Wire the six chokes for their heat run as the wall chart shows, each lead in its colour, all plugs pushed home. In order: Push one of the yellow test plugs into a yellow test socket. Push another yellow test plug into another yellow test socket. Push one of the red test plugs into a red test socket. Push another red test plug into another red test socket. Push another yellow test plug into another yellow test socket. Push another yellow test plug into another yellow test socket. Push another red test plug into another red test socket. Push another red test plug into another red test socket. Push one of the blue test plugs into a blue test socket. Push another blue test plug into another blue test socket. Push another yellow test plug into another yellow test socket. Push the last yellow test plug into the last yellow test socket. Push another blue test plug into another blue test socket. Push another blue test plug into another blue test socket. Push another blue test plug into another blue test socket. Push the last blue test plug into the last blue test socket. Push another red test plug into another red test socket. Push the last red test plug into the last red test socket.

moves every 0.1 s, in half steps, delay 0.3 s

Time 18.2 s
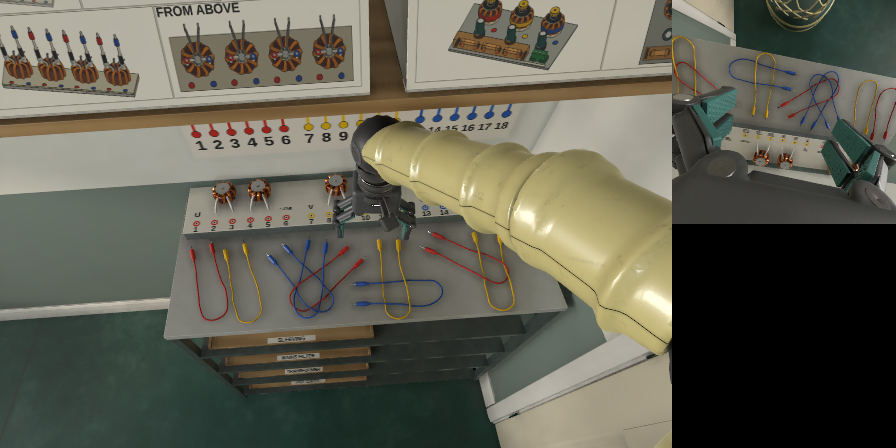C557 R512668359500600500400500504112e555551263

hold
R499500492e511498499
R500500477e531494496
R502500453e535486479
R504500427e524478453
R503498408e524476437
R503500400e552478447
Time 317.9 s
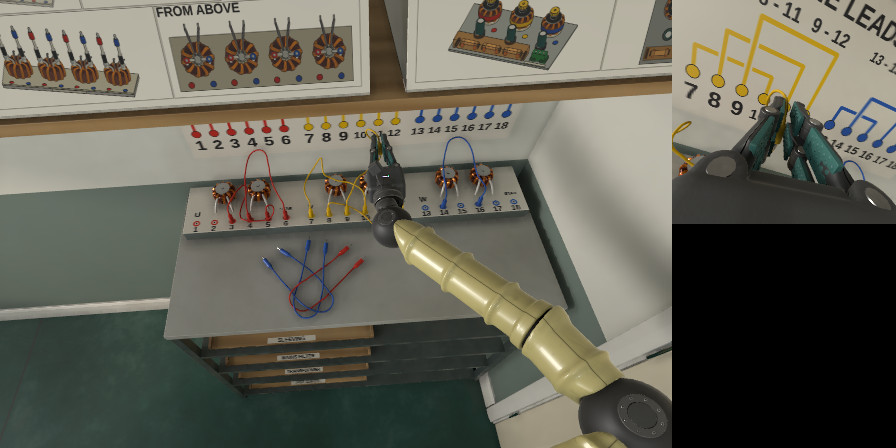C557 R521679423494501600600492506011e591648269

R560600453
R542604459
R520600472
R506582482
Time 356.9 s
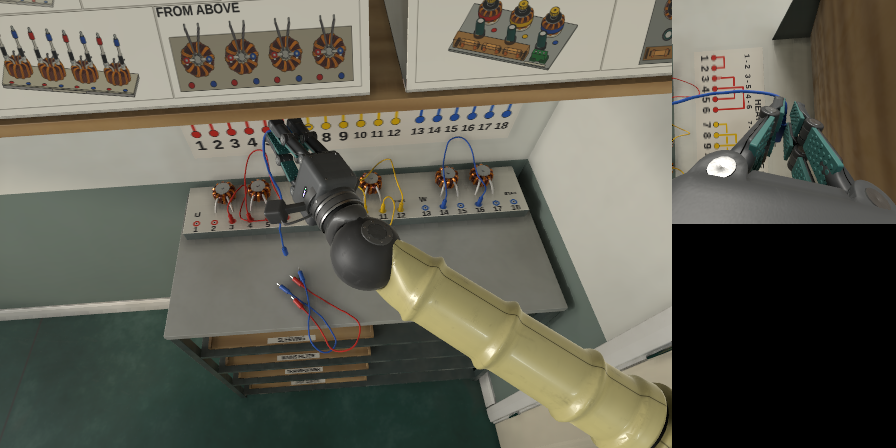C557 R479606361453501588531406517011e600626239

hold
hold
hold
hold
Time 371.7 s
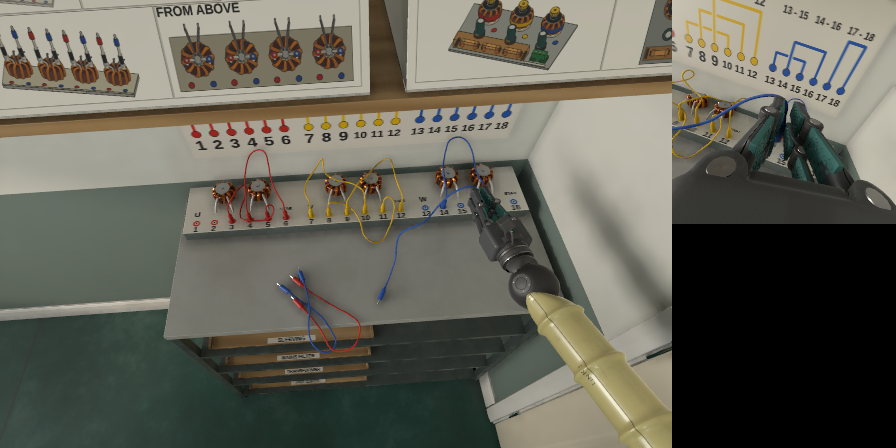C557 R577686388481512598598501519011e612651216

R493590571513506500500e461506617
R492580562e467524594
R491560547
R494536531
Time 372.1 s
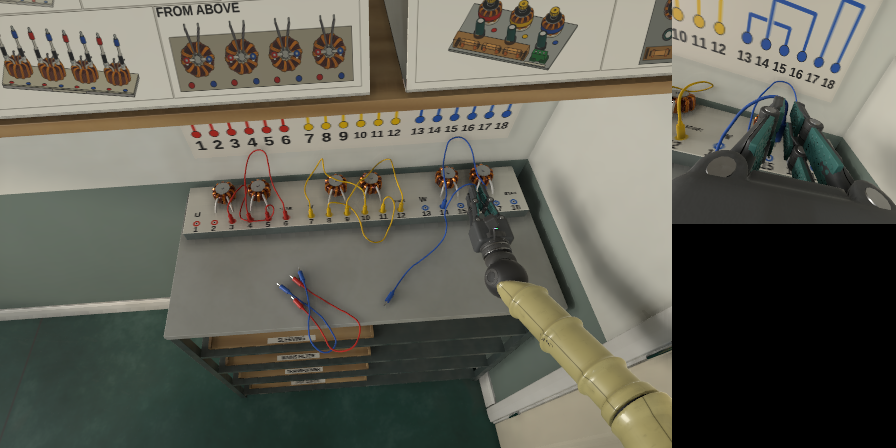C557 R581705405492502600600500508011e607649239

R494514513
R496502505
hold
hold
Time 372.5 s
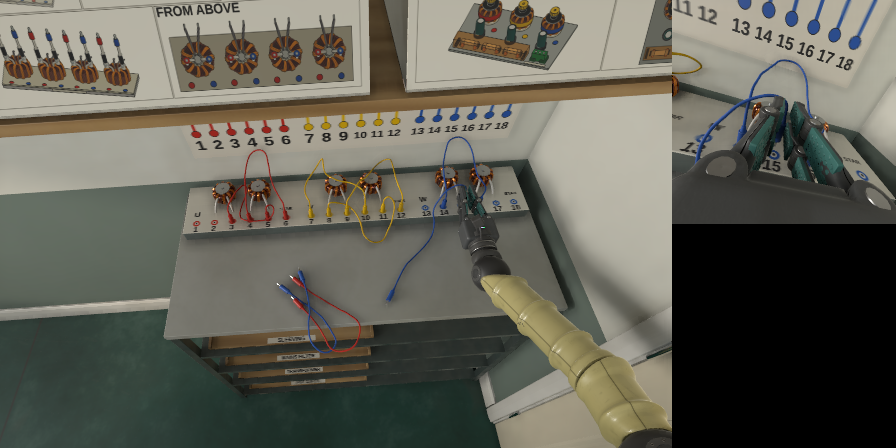C557 R580717413493501600600500507011e601654254

hold
hold
hold
hold
R498498499
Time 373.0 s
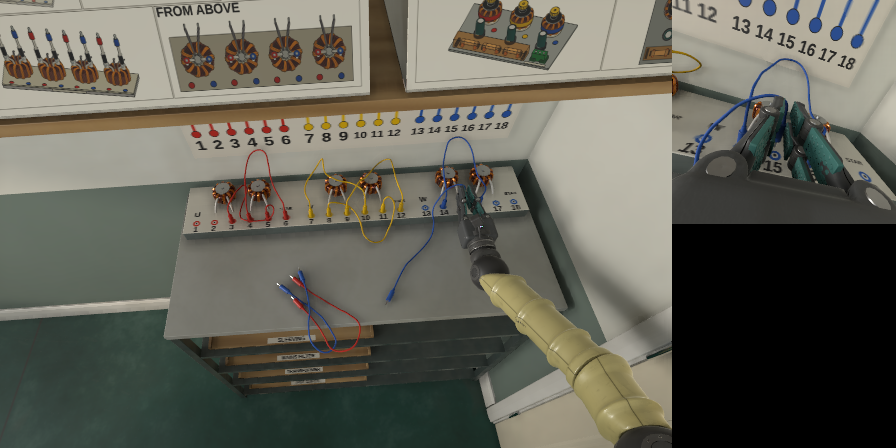C557 R580718414493501600600500507011e600655255

R498496499
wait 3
R500500500
R501504498
R502506497
R504508498
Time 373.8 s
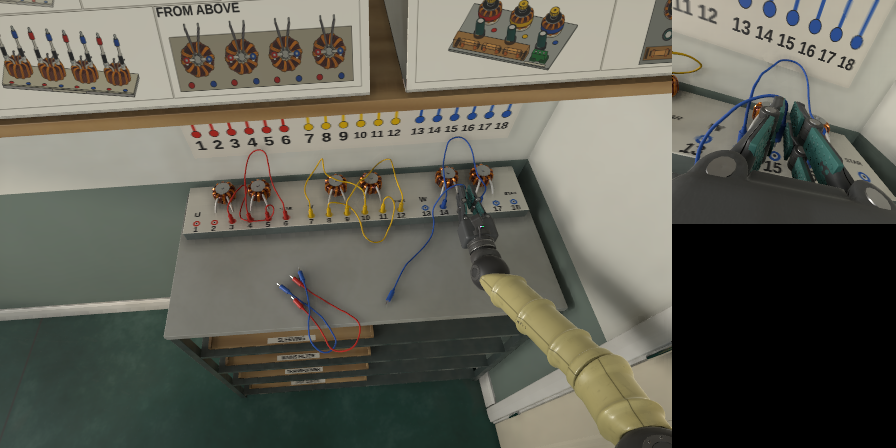C557 R580717414493501600600500507011e600654255

R504508498
R500508500
R498510499
R498510499
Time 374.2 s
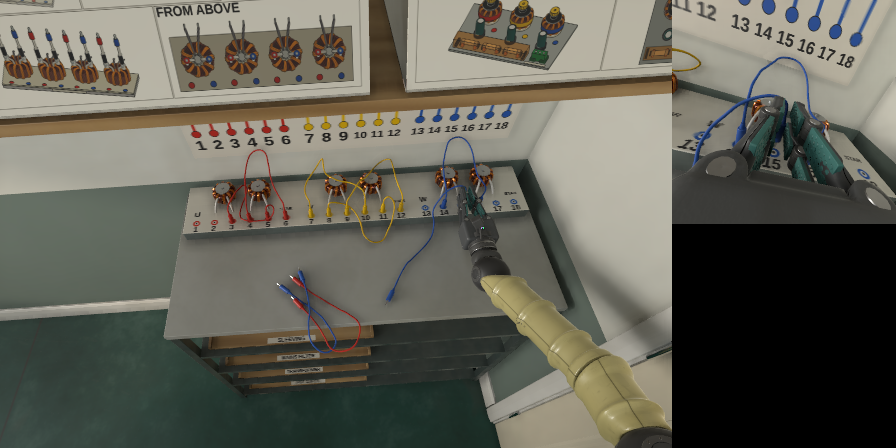C557 R581719414493501600600500507011e601655255

R498510499
R499510502
R500512500
R500512500
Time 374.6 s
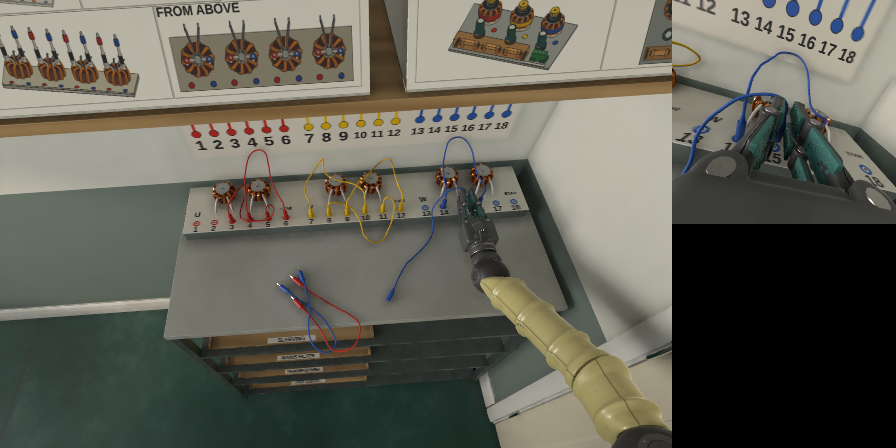C557 R581721414493501600600500507011e600656256

R500514500500500500500
R500514500
R499518502
R499522502
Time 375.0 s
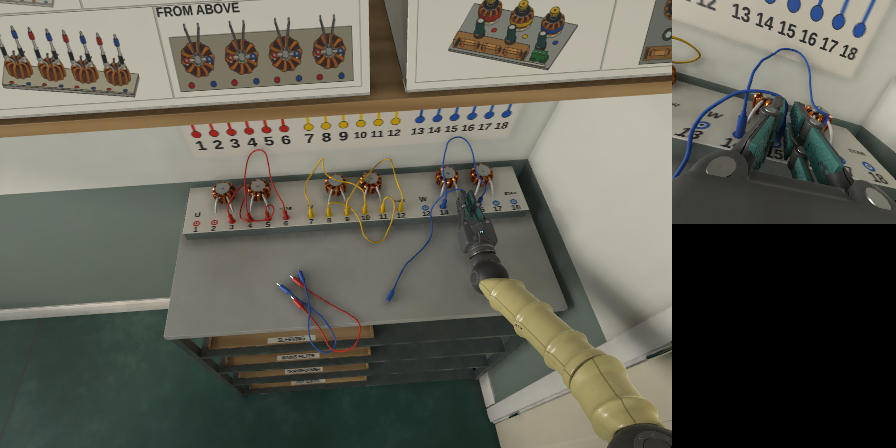C557 R581723414493501600600500507011e600657256

R499522502
R500516500
hold
R500512500
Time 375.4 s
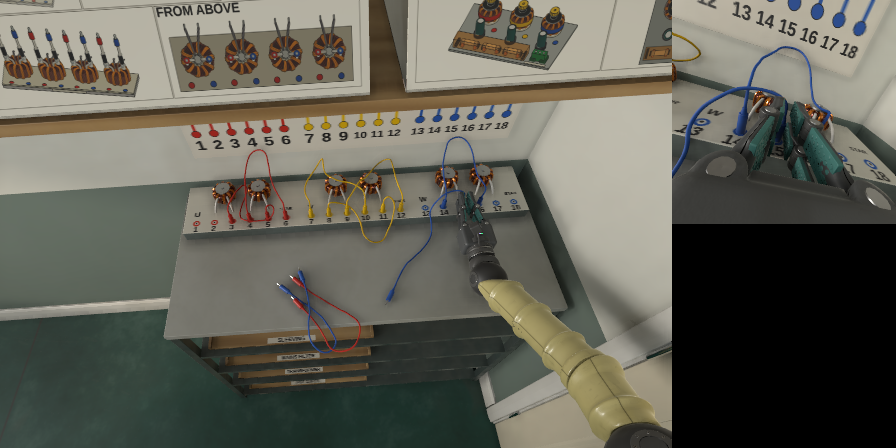C557 R581724413493500600600500507011e600658257

R500508500
hold
hold
R499500502500500500500
hold
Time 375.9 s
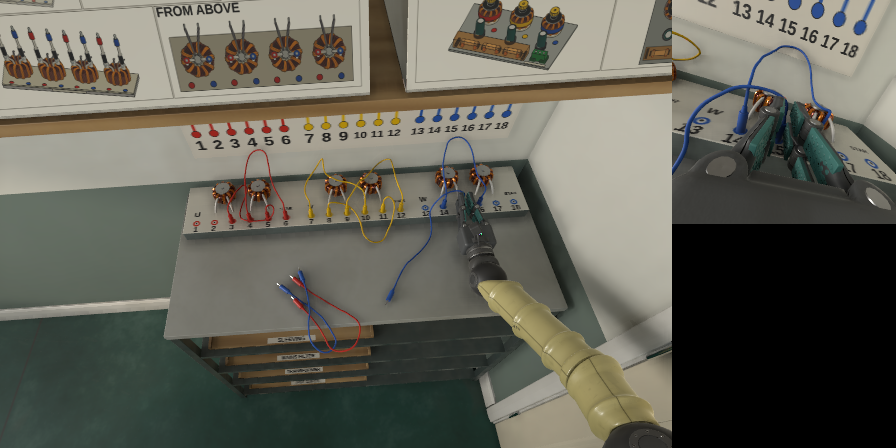C557 R581724414493499600600500507011e600658257

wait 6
R498498499500500500539
hold
hold
hold
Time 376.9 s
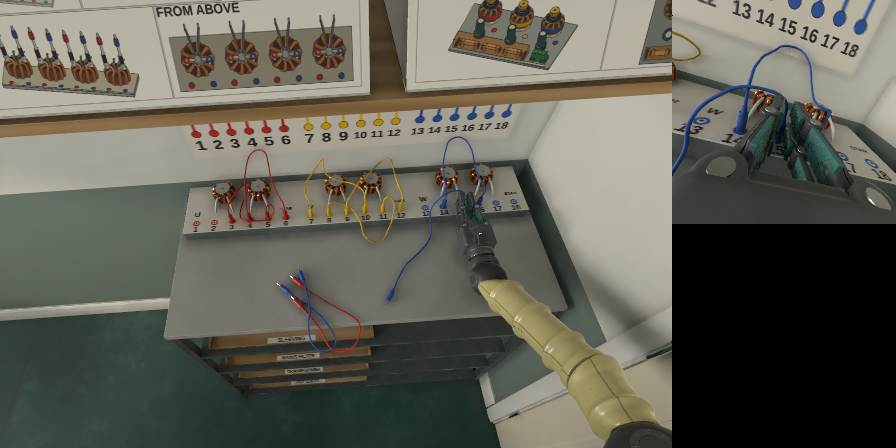C557 R581724414493500600600500507011e600658257

R499500502
hold
R498498499
R498498486498500499500
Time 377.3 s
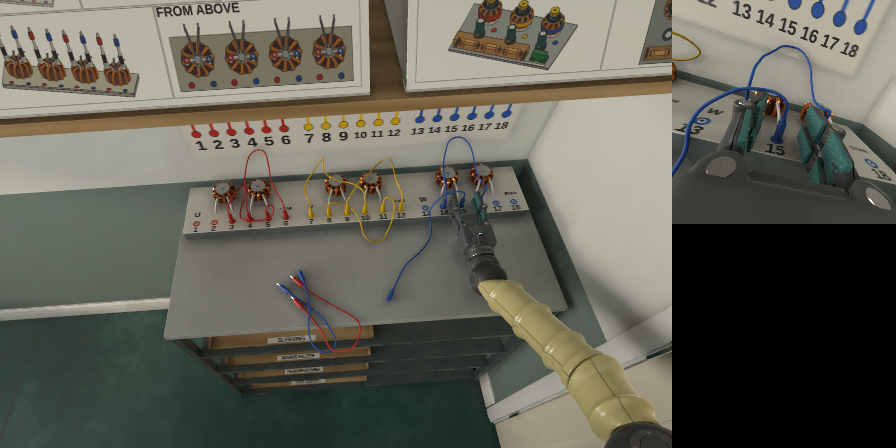C557 R581724413493500600600500507050e600658257

R500496467
R504486437
R506472408
R504464388499500502500
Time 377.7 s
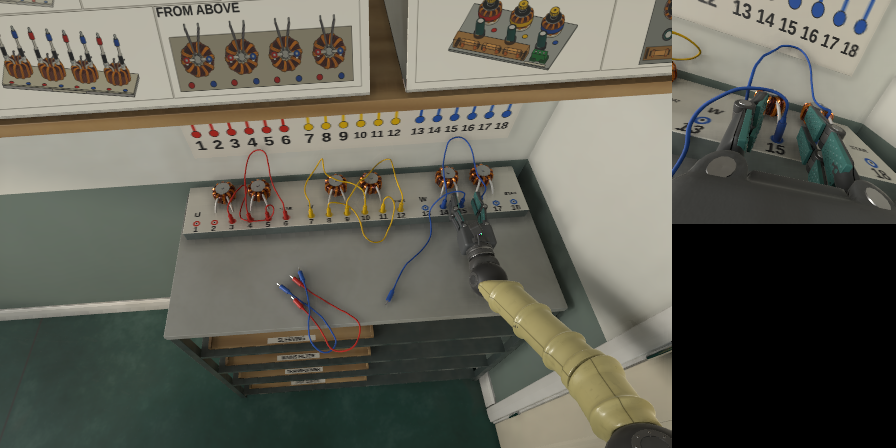C557 R581724413493500600600500507050e600658256

R499464385
R484472404486494504500
R466484430471486510500
R453494453460478515500e510488436
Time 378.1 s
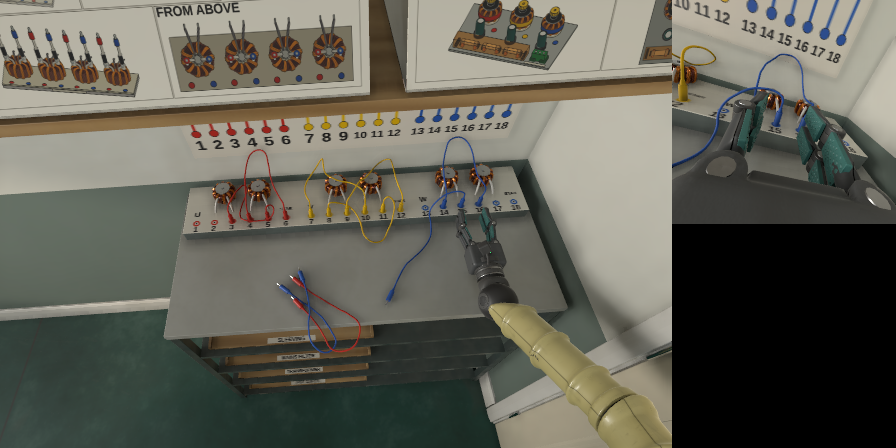C557 R582720395494501600600500506050e608655238

R452500467456474517500e507496452
R454502474457474519500
R456502478455476521500
R455504480453478521500
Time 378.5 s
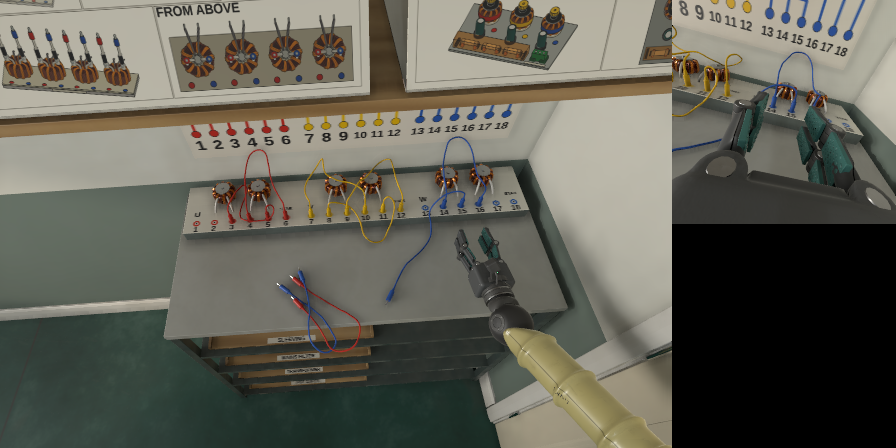C557 R577716378485518597599509514050e612652218

R452502480451482523500
R452504480450490522500
R452504480448496518500
R451504482447504512500
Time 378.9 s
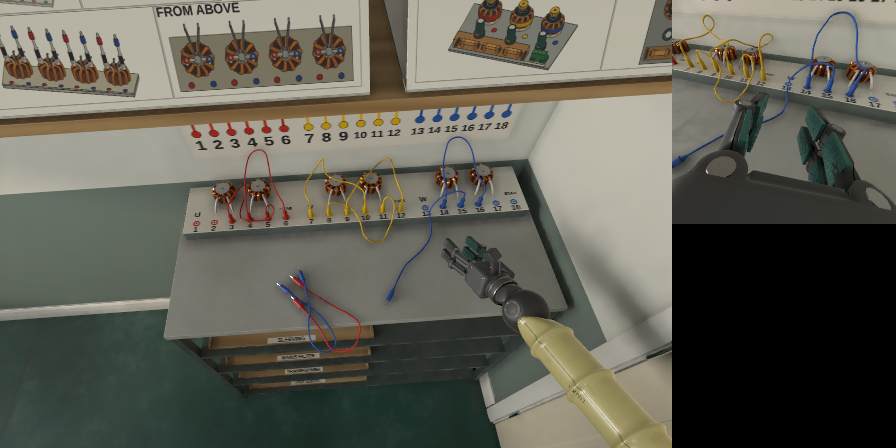C557 R568717373465544583593529524050e613653215

R452506483446512503500
R455506482448518495500
R458506482450524489500
R460506483452526483500e424380583
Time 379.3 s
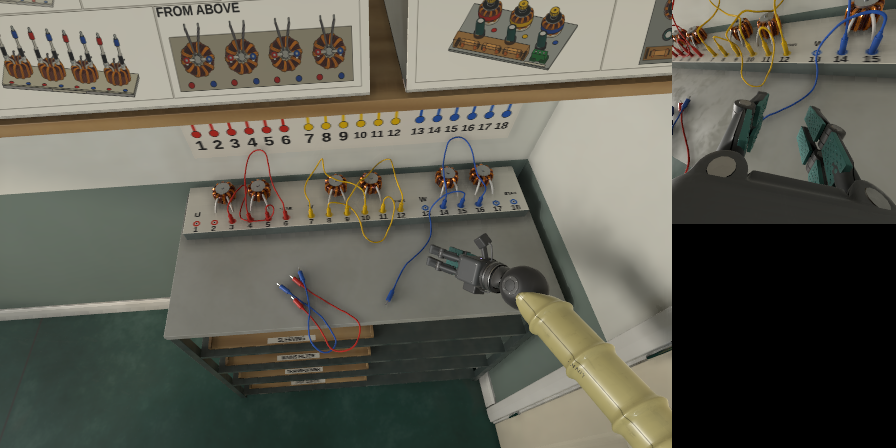C557 R558719369455565561587548512050e610642223

R460506483455524477500e417394585
R461506485455524472500e415414588
R460506486457524471500e411426590
R452510483457522471500e399434599
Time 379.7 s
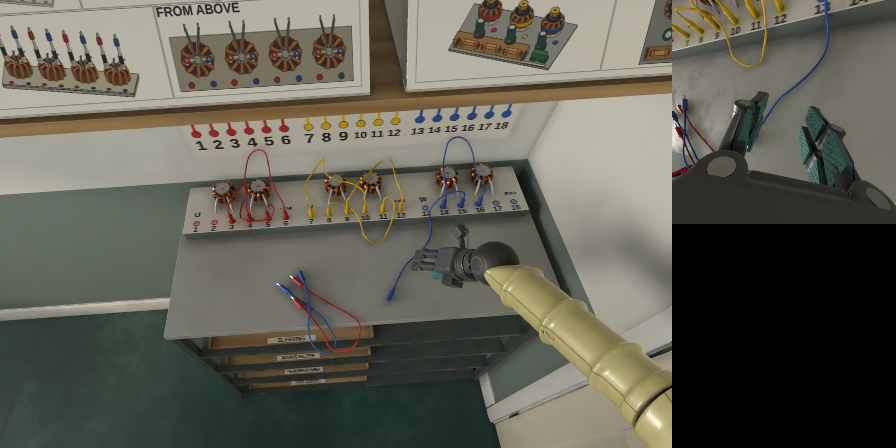C557 R548721365468586540589542482050e597617238

R444514481457518474500e391444602
R440520483468514482500e413466584
R447526486482508491500
R469526491
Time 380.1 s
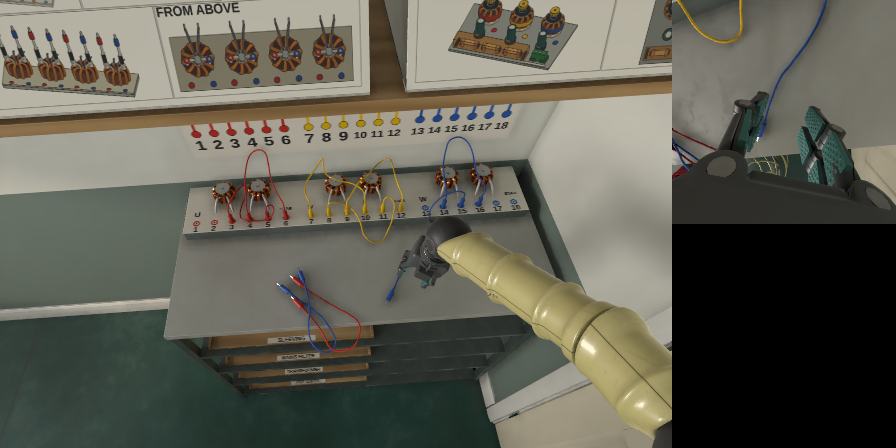C557 R540723361491599515589515458050e578601256

R488520496
R496510499
hold
hold
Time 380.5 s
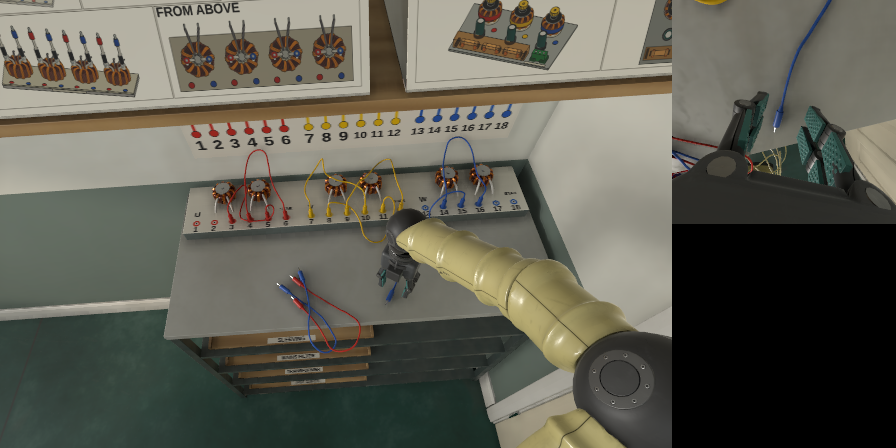C557 R529728358500600499587500451050e565597269

hold
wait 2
R499520502500498500480
R499538502501496498500
R500542503
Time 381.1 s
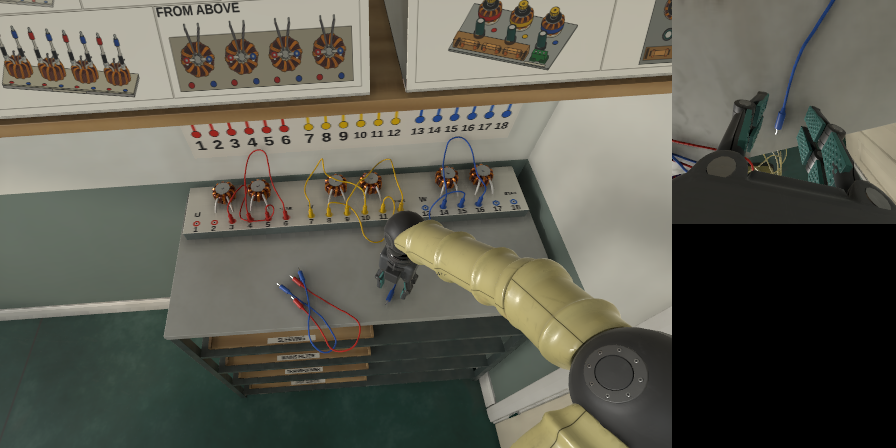C557 R529729358500600499587500451050e565598270

R499528502
R498514499
hold
hold
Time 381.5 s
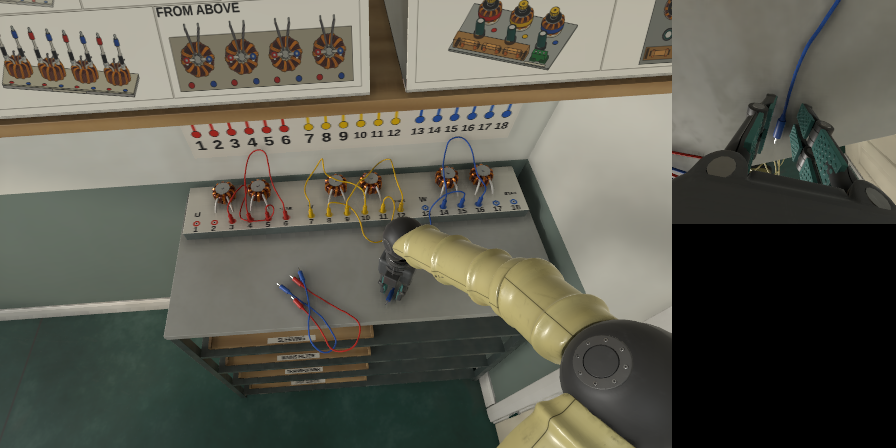C557 R529736358500600500588500452030e565600273

R500502500500498500477
hold
R500502500500500500500
hold
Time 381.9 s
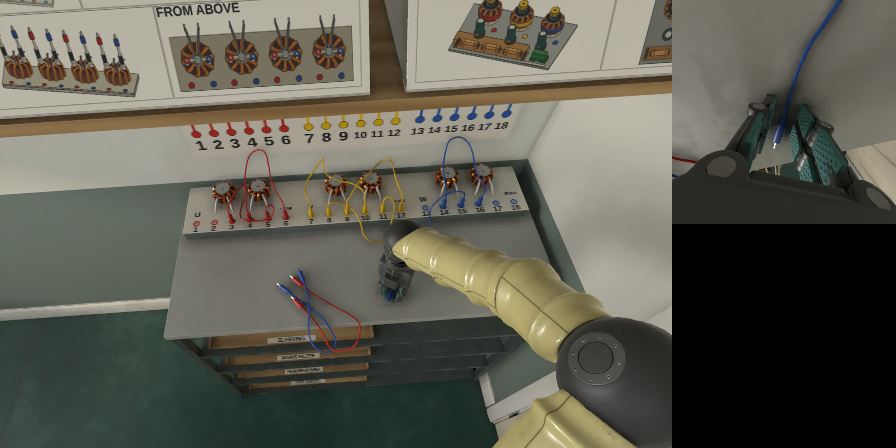C557 R529737358500600500588500452030e565601274

R497496500
R499482502500500500496
R499460502
R505426504506498499500
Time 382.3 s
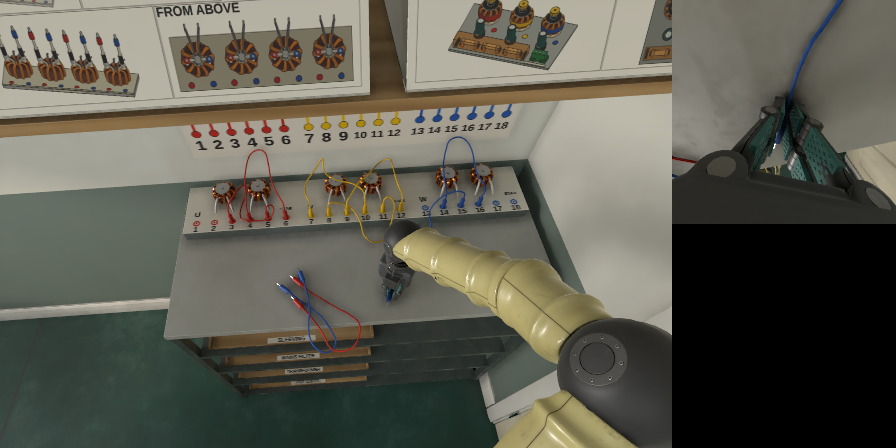C557 R529737358500600500588500453011e565602274

R510402510514496498500
R522400520529494495500
R534414532540492491500
R541426538546490488500
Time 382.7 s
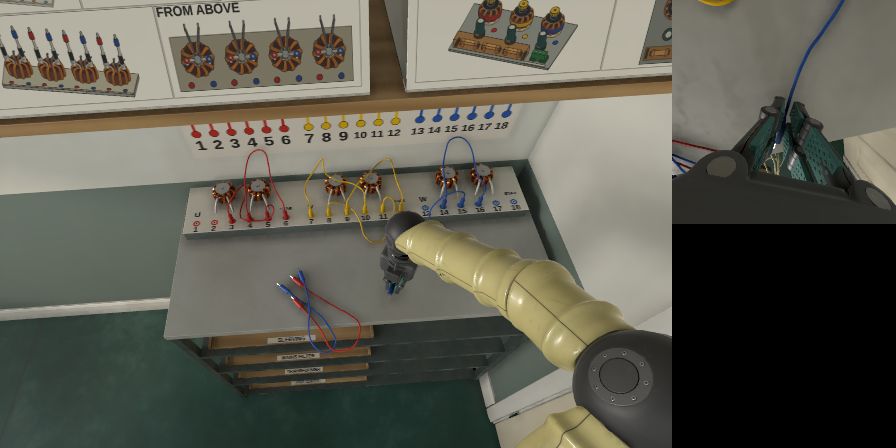C557 R530726359500600503589501454010e566598269

R543432542546492483500e470438451
R543434542549494480500e447430463
R542432541549494480500e433428475
R536442536541494484500e427436489
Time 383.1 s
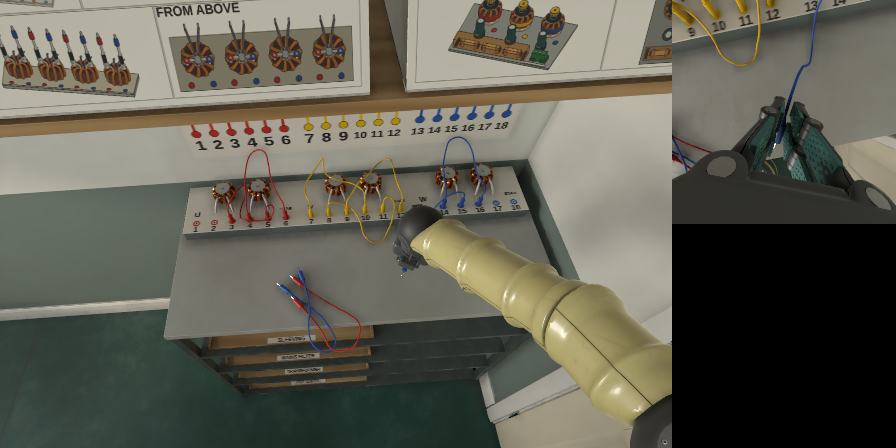C557 R537708366505594532592508461010e568587255

R528454530531496489500e474472487
R525462530530496491500e547522473
R530460536533496490500e602564461
R534458544537494491500e626596460
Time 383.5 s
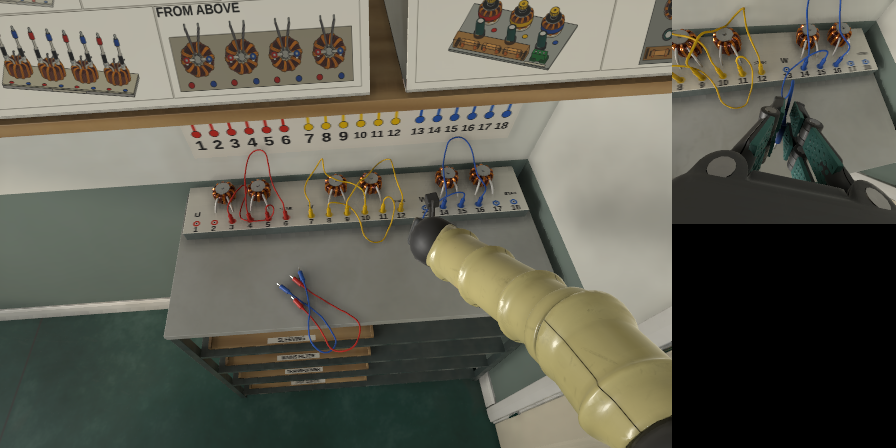C557 R545695375513578561594509468010e556574249

R533456554543490493500e629618462
R532458563545486495500e626638470
R532460569548484494500e613648482
R534468570548484494500e589640497
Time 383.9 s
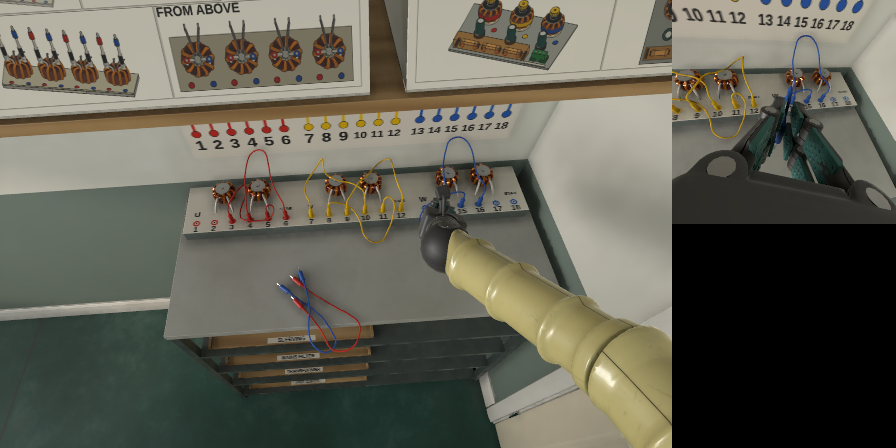C557 R551686383515560579596511474010e571583242

R528474568545484495500e566628506
R520482562538484494500e547610514
R513490554531486494500e532594520
R510494551528488494500e527594524
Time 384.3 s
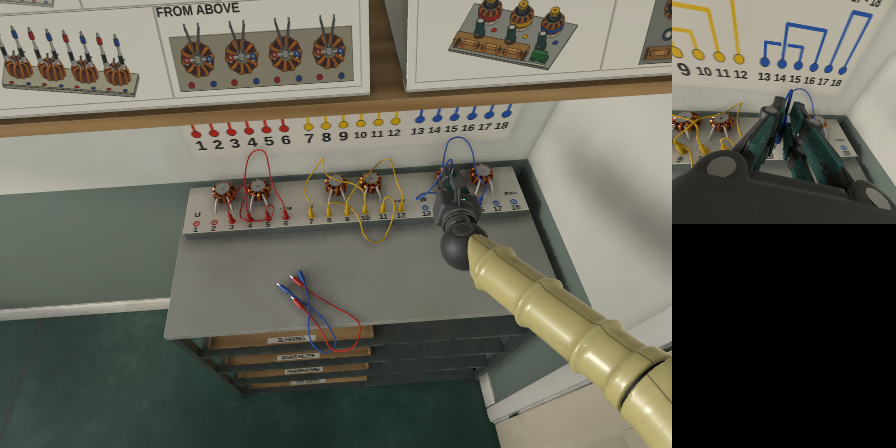C557 R558678398507531595598514488010e592609240

R511500560526488493500e520596533
R516506579521488489500
R512518588516488487500
R500536571509494489500
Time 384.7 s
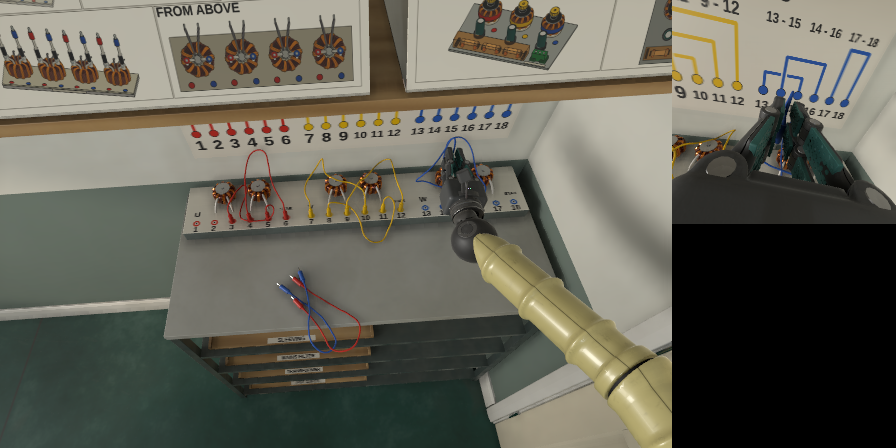C557 R561675410499510600599510500010e599629244

R487554538503498492500
R471570495
R463584463501500498500
R463598447501500498500e511536489
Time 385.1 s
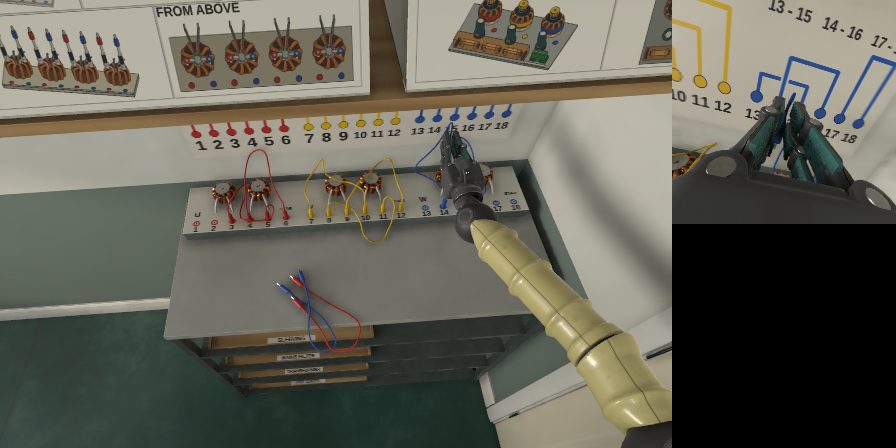C557 R563681426493501600600502507010e598645256

R470606451e511542489
R480600464
R490590477
R497566488
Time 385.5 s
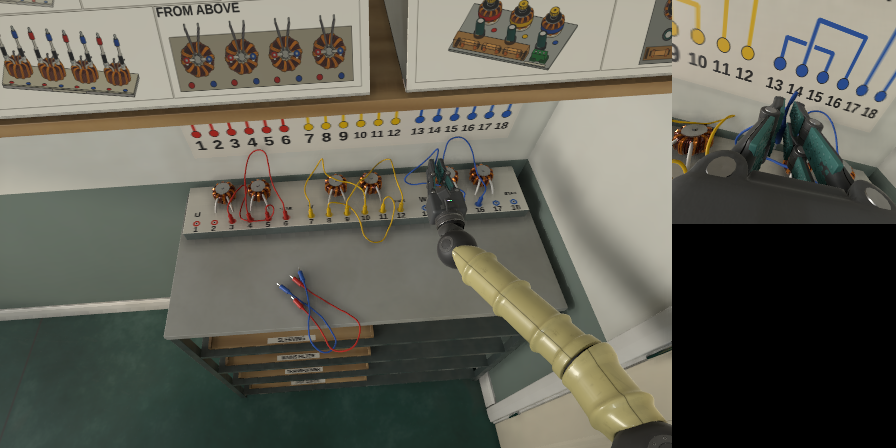C557 R556699418493501600600500507010e599653257

R499538494
R498516496
hold
hold
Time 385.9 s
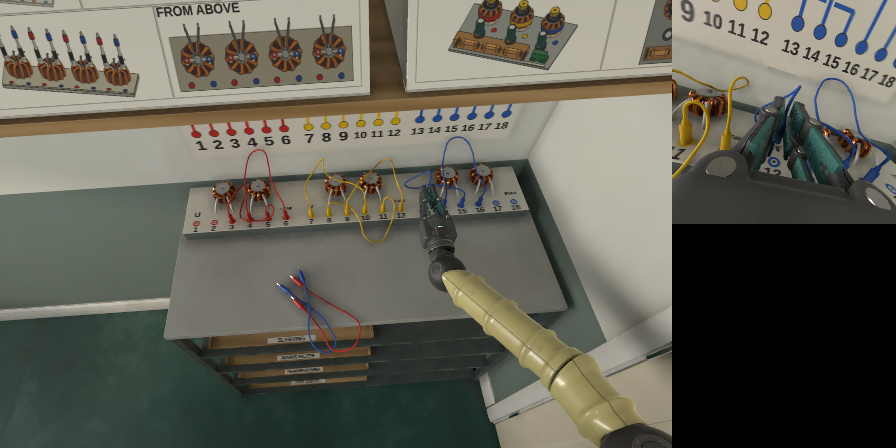C557 R555716414493500600600500507010e600662257

hold
hold
hold
hold
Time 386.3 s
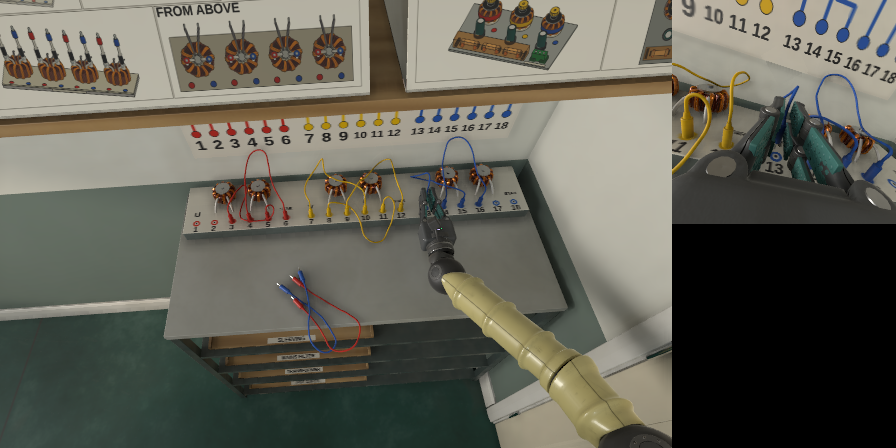C557 R555717413493501600600500507010e600664257

R502502501
R504504501
R506504499
R507504498
R504506498
R500510500
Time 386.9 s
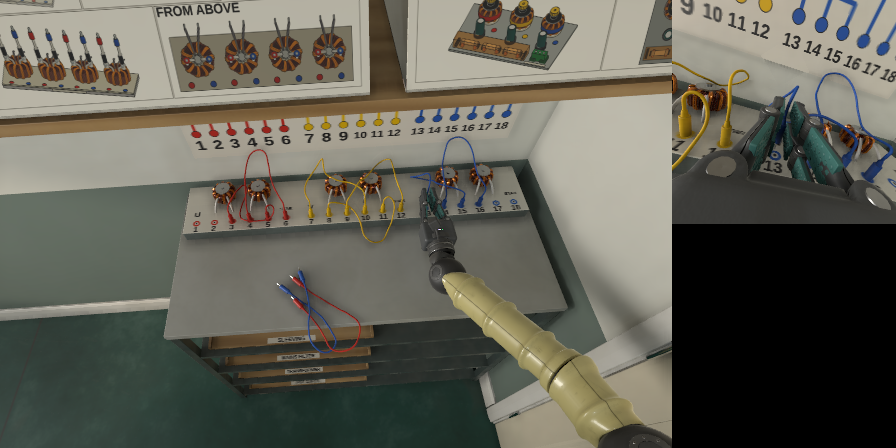C557 R555718413493501600600500507010e600664257

R497510500
R497510500
R500508500
R500510500
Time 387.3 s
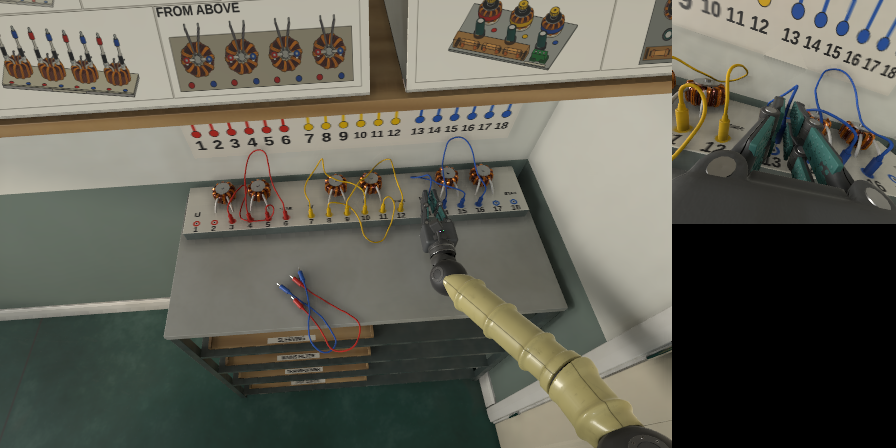C557 R556720413493501600600500507010e601665257

R500514500
R500516500
R499516502
R499518502
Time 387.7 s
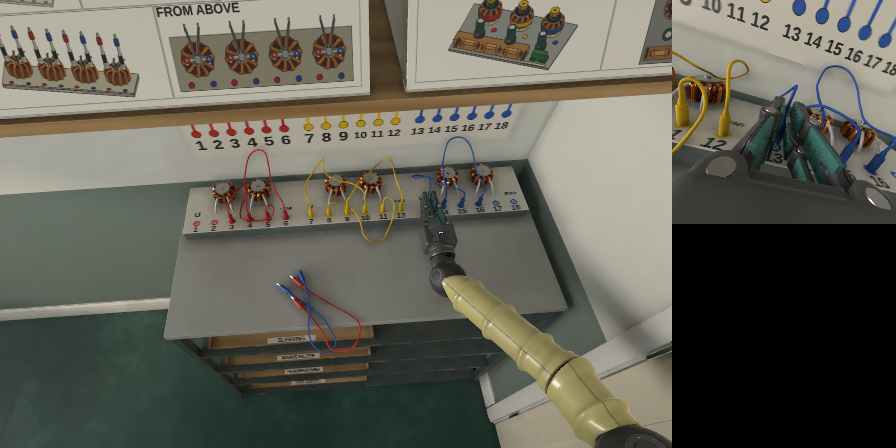C557 R556722413493500600600500507010e600666257

R499520502
R499522502
hold
hold
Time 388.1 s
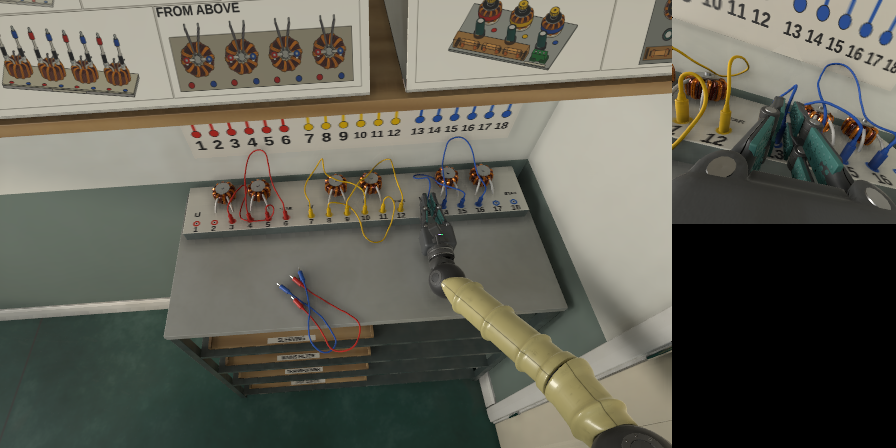C557 R556724413493500600600500507010e600667258

R499512502
R499508502
hold
hold
R499500502500500500500
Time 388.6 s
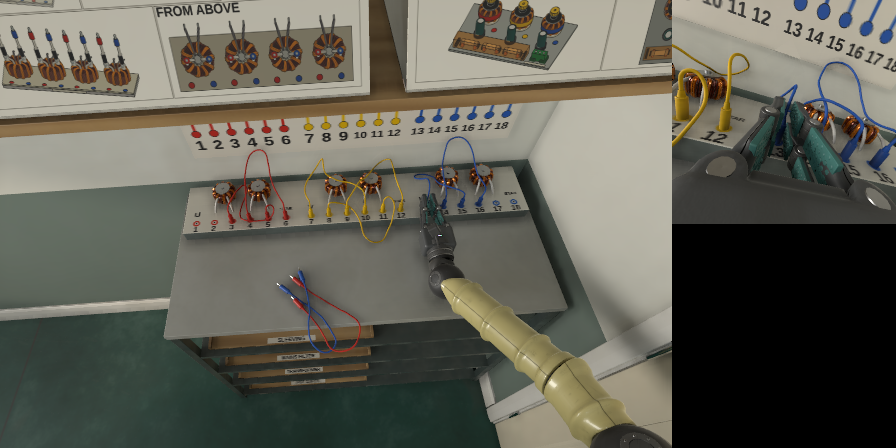C557 R556724413493499600600500507010e600668258

hold
hold
hold
hold
hold
